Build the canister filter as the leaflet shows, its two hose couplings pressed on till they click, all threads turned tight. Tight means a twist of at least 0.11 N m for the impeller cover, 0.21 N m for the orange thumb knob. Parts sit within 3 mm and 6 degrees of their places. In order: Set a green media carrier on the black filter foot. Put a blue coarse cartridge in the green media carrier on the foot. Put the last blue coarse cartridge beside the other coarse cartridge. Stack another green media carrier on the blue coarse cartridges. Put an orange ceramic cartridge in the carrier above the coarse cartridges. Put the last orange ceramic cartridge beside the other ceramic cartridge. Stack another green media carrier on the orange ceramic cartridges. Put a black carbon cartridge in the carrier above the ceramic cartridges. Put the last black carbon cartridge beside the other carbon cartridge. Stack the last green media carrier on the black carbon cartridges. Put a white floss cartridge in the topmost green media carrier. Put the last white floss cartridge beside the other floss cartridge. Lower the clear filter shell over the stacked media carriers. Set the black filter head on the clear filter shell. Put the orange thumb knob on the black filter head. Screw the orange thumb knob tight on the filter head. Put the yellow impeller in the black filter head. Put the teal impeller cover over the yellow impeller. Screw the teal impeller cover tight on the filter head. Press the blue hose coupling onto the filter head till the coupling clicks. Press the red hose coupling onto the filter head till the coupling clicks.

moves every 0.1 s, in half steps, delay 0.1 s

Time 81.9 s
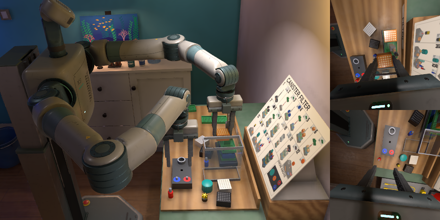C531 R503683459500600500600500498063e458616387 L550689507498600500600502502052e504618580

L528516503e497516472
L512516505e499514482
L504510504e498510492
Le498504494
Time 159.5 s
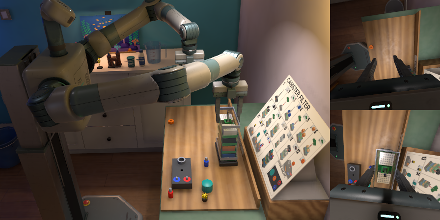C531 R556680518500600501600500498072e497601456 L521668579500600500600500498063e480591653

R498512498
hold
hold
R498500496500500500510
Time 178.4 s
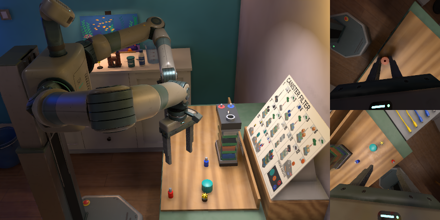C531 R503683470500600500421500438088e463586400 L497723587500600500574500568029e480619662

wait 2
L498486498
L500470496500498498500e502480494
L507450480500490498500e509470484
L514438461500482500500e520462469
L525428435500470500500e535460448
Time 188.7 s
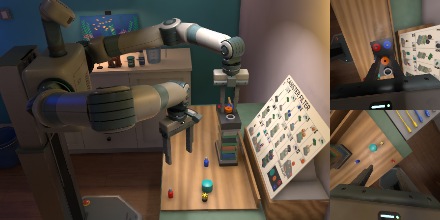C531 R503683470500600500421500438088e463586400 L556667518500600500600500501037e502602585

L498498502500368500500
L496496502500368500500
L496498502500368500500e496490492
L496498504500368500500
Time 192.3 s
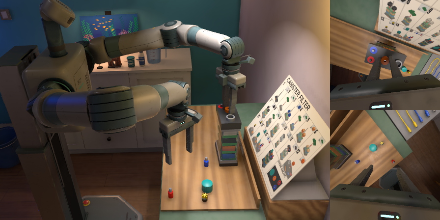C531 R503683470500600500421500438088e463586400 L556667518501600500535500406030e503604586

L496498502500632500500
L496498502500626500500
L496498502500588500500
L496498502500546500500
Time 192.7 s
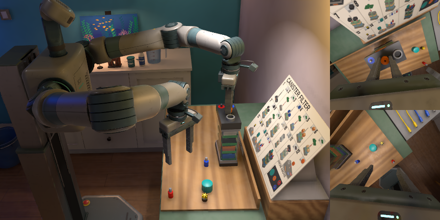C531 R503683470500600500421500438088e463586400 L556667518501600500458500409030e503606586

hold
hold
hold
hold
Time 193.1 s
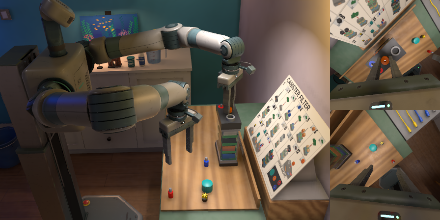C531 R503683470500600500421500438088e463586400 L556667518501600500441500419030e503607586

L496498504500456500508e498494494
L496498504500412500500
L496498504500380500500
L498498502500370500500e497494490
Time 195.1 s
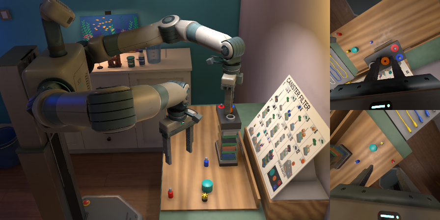C531 R503683470500600500421500438088e463586400 L556667518499600500527500596038e501598584

L496496504500366500500e496490494
L496498504500368500500
L498498502500368498500
L498498502500368498500e495486488
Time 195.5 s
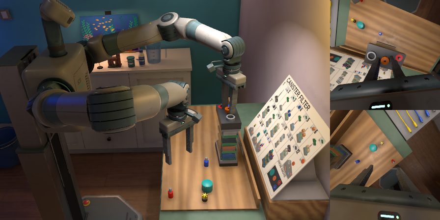C531 R503683470500600500421500438088e463586400 L556667518500600500449500586038e501596584

L498496502500368500500
L498496502498382500497
L496498502498456500496e500498492
L496498502500540500500
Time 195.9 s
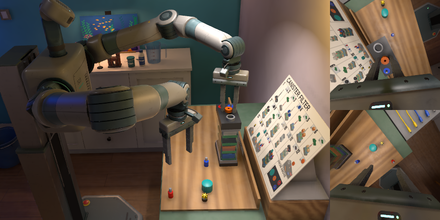C531 R503683470500600500421500438088e463586400 L556666518500600500406500535036e500593583

L496498502500602500497
L498498502500626500500e506526500
L498498504500632500497
L498500504500632500500e506520496
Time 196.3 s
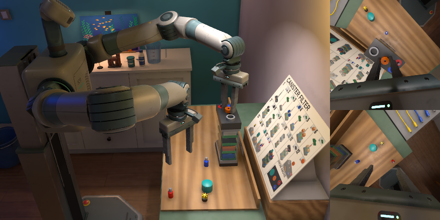C531 R503683470500600500421500438088e463586400 L556666518500600500427500569031e500594583

L496500504500632500500
L498500502500632500500
L498500502500632500500e506524494
L498500502500632500500
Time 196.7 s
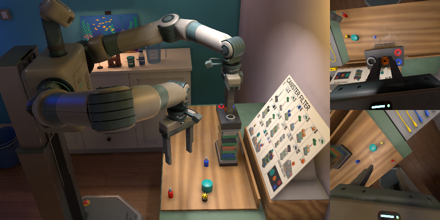C531 R503683470500600500421500438088e463586400 L556666518500600500498500600029e501597584

L498500502500632500500e502516496
L498500502500634500500
L496500502500634500500
L496500502500634500500e504518496
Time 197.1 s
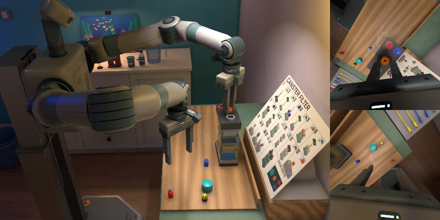C531 R503683470500600500421500438088e463586400 L556666518500600500577500564029e502600584

L496500502500632500500
L496500502500632500500
L496500502500632500500e504514494
L496500502500634500500
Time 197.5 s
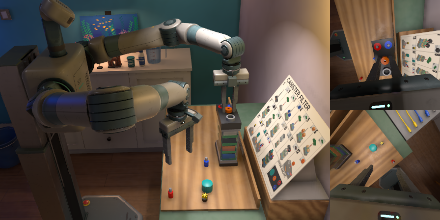C531 R503683470500600500421500438088e463586400 L556666518500600500599500489029e502602585

L496500502500634500500
L496500502500632500500e502512496
L496500502500632500500
L496500502500632500500
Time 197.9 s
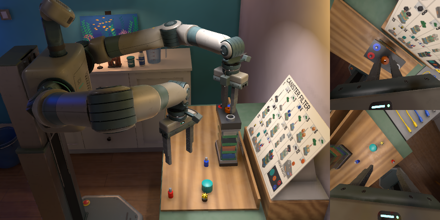C531 R503683470500600500421500438088e463586400 L556666518501600500561500421029e503604585

L496500502500634500500e504516494
L496500502500634500500
L496500502500632500500e502508494
L496500502500624500500
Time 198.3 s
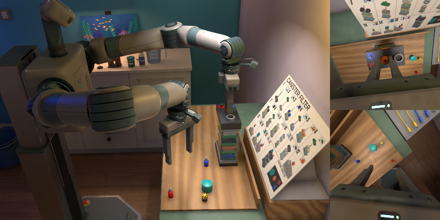C531 R503683470500600500421500438088e463586400 L556667518501600500486500401029e503606586

L496500502500588500500
hold
L496498502500516500500
hold
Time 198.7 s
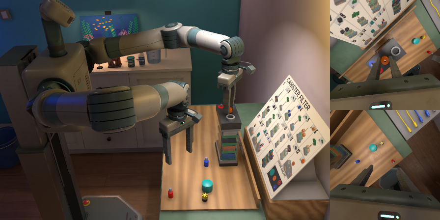C531 R503683470500600500421500438088e463586400 L556667518501600500441500419029e503606586

hold
hold
L496498504500456500508
L496498504500410502500e499498488
L496498504500378502500
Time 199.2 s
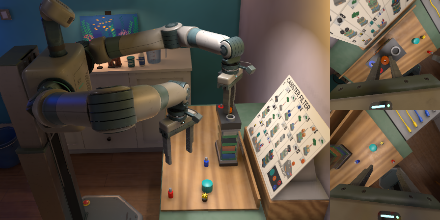C531 R503683470500600500421500438088e463586400 L556667518501600500445500416029e503606586

L498498502500370500500
L498498502500368500500e497492490
L498498502500368500500
L498496502500368500500
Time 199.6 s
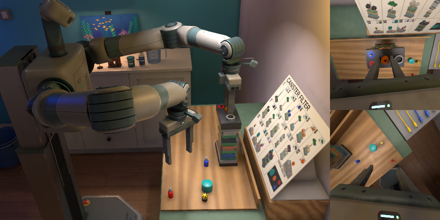C531 R503683470500600500421500438088e463586400 L556667518500600500517500402037e503605586

L496498502500368500500e498494492
L496498502500368500500
L496498502500368500500
L496498502500368500500e499494488
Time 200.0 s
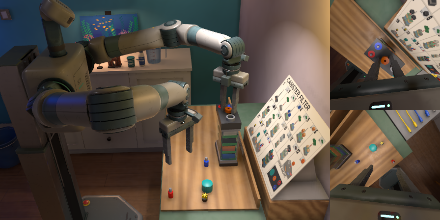C531 R503683470500600500421500438088e463586400 L556667518500600500583500444037e503603585

L498498502500366500500
L498496502500366500500
L496498502500368500500e497492490
L496498502500368500500
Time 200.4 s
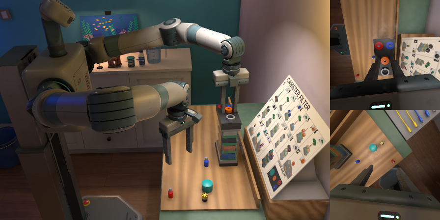C531 R503683470500600500421500438088e463586400 L556667518500600500598500521037e502602585

L496498502500368500500e495486490
L496498502500368500500
L498496502500368500500
L498498502500368500500e495492490
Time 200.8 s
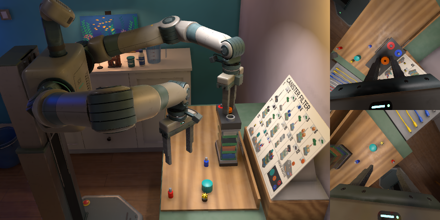C531 R503683470500600500421500438088e463586400 L556667518500600500554500584037e502599584

L498498502500366500500
L498498504500366500500
L498496504500368500500e495488490
L498498504498368500500
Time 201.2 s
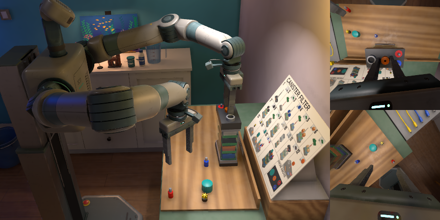C531 R503683470500600500421500438088e463586400 L556667518500600500477500597037e501597584

L498496502498368498500
L496498502500368498500e493486490
L496498502500382500497
L496498502500456500496
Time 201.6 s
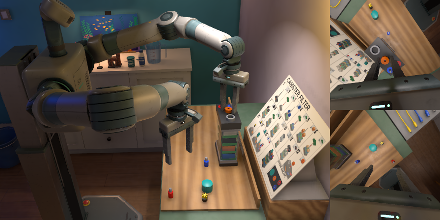C531 R503683470500600500421500438088e463586400 L556666518500600500420500559037e500594583

L498496502500540500497e502510496
L498498502500602500500
L498498502500626500497
L496500504500632500500e506524502
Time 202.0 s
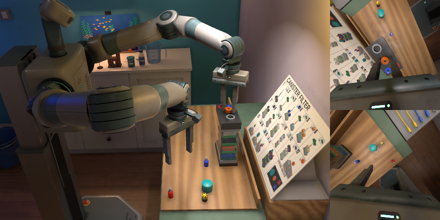C531 R503683470500600500421500438088e463586400 L556666518500600500415500553031e500593583

L496500502500632500497
L496500502500632500500
L496500502500632500500e506522496
L496500502500632500500
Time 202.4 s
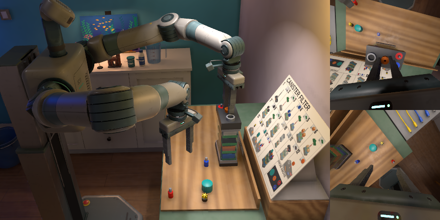C531 R503683470500600500421500438088e463586400 L556666518500600500478500598029e501597584

L496500502500634500500e506520494
L496500502500634500500
L496500502500634500500e504514494
L496500502500632500500
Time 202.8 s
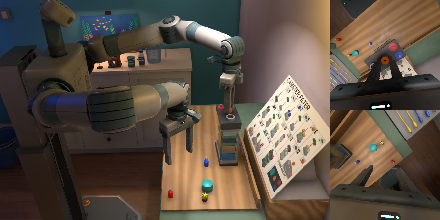C531 R503683470500600500421500438088e463586400 L556666518500600500555500583029e502600585

L496500502500632500500
L496500502500632500500
L496500502500632500500e505518490
L496500502500632500500
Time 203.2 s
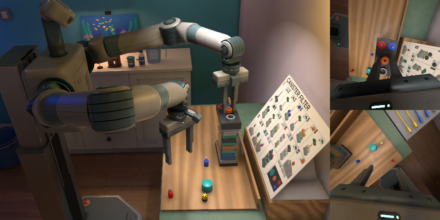C531 R503683470500600500421500438088e463586400 L556666518500600500598500519029e502602585

L496500502500634500500e502512494
L496500502500634500500
L496500502500634500500
L496500502500632500500e502512494
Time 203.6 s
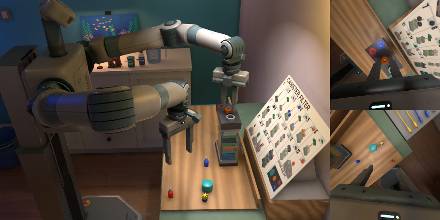C531 R503683470500600500421500438088e463586400 L556666518500600500582500442029e503603585

L496500502500632500500
L496500502500632500500
L496500502500632500500e502512494
L496500502500632500500
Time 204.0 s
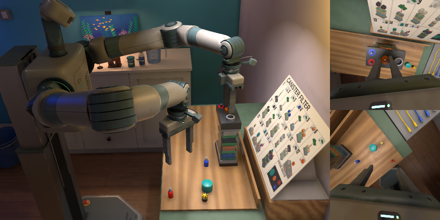C531 R503683470500600500421500438088e463586400 L556666518500600500516500401029e503605585

L496500502500626500500
L496500502500590500500
hold
hold
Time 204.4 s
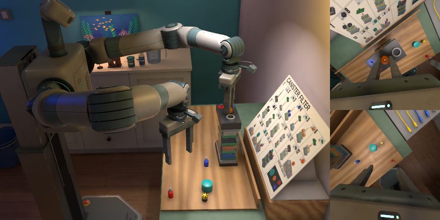C531 R503683470500600500421500438088e463586400 L556666518501600500446500416029e503607586

hold
hold
L496500502500456500508e499496490
L496500502500410500500
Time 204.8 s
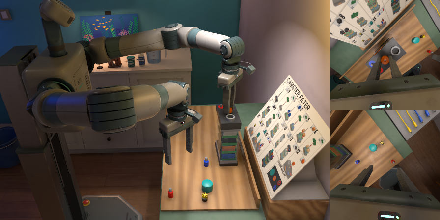C531 R503683470500600500421500438088e463586400 L556666518501600500441500419029e503607586

L498498504500378500500
L498496504500370500500e498492492
L498496504500368500500
L498496502500368500500
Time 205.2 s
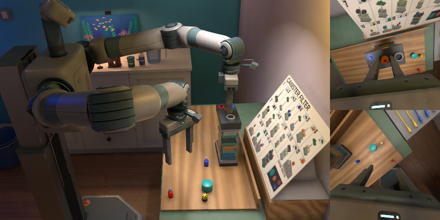C531 R503683470500600500421500438088e463586400 L556667518500600500498500400037e503606586

L496498502500368500500e497494490
L496498502500368500500
L496498502500368500500
L498496502500368498500e498490492
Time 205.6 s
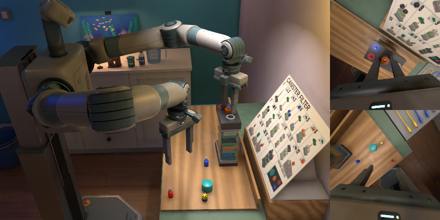C531 R503683470500600500421500438088e463586400 L556667518500600500570500429037e503604585

L498498502500368500500
L498496502500368500500
L496498502500366500500e497494490
L496498502500366500500
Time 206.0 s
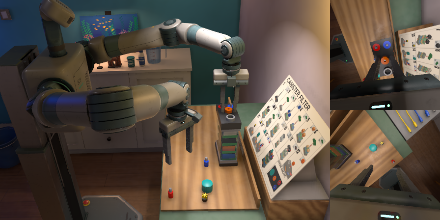C531 R503683470500600500421500438088e463586400 L556666518500600500600500500037e502602585

L496498502500368500500
L498498502500368500500e497494490
L498498502500368500500
L498498502500368500500e495488490
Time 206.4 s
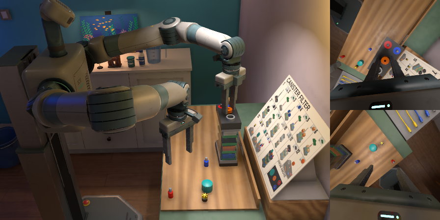C531 R503683470500600500421500438088e463586400 L556667518500600500569500572037e502600585

L496498502500368500500
L496498502500368500500
L498496502500366500500e494488492
L498496504500366500500
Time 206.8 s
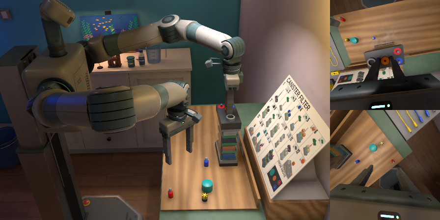C531 R503683470500600500421500438088e463586400 L556667518500600500497500600037e501598584

L498496504500368498500
L496498502500368498500e496488492
L496498502500368498500
L496498502498382500497e495486488
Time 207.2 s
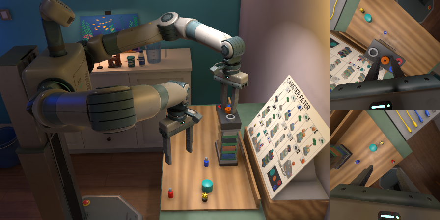C531 R503683470500600500421500438088e463586400 L556667518500600500426500567037e500595583

L498498502498456500500
L498498502500540500497
L498498502500602500500
L498498504500626500497e506522500
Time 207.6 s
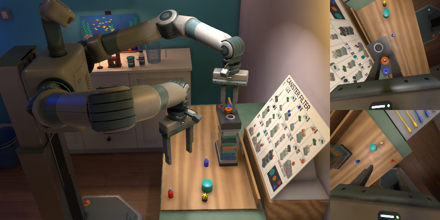C531 R503683470500600500421500438088e463586400 L556666518500600500405500532031e500593583

L496498504500632500500
L498498504500632500500
L498498502500632500500e506522494
L498500502500632500500
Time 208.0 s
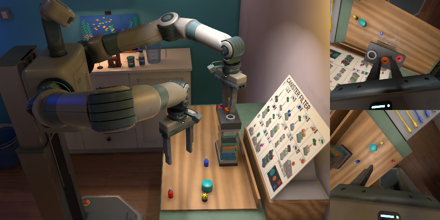C531 R503683470500600500421500438088e463586400 L556666518500600500451500587029e501596584

L498500502500632500500
L498500502500632500500e504520496
L498500502500634500500
L496498502500634500500e502512496
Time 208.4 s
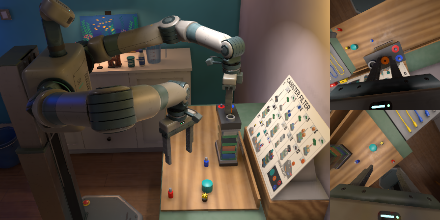C531 R503683470500600500421500438088e463586400 L556666518500600500537500593029e502599584

L498498502500634500500
L498500502500632500500
L496500502500632500500e504516494
L496500502500632500500
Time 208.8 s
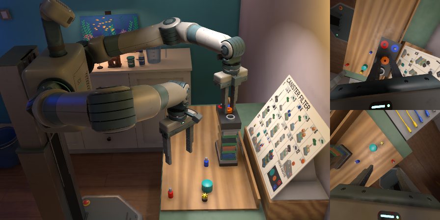C531 R503683470500600500421500438088e463586400 L556666518500600500593500538029e502601585

L496500502500632500500
L496500502500632500500e502514498
L496500502500634500500
L496500502500634500500
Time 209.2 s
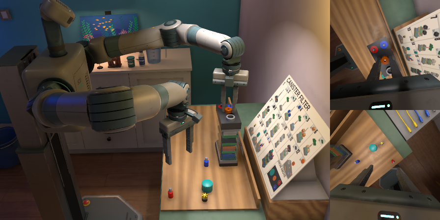C531 R503683470500600500421500438088e463586400 L556666518500600501592500460029e503603585

L496500502500634500500e502512496
L496498502500632502500
L496498502500632502500
L496500502500632500500e502510496
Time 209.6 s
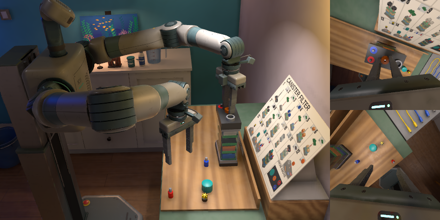C531 R503683470500600500421500438088e463586400 L556667518501600500535500406029e503605585

L496500502500632500500
L496500502500626500500
L496498502500588500500
L496498502500546500500
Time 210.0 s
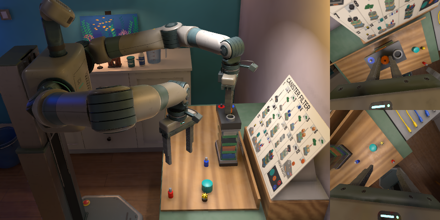C531 R503683470500600500421500438088e463586400 L556667518501600500458501409029e503606586

hold
hold
hold
hold
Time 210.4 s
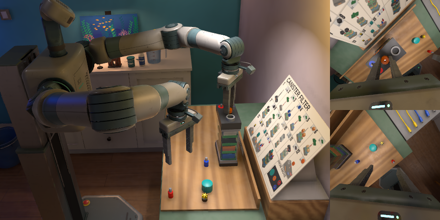C531 R503683470500600500421500438088e463586400 L556667518501600500441501419029e503607586

L496498502500456500508
L496498504500412500500e498496494
L498498504500380500500
L498498504500370500500e497492490
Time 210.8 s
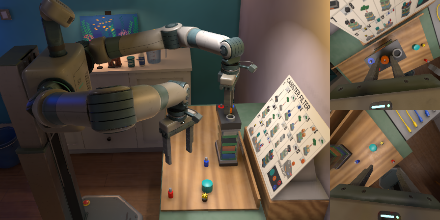C531 R503683470500600500421500438088e463586400 L556667518501600500468501405037e503607586

L498498502498368500500
L498498502498368500500
L498498502500368500500e497496490
L496498502500366500500
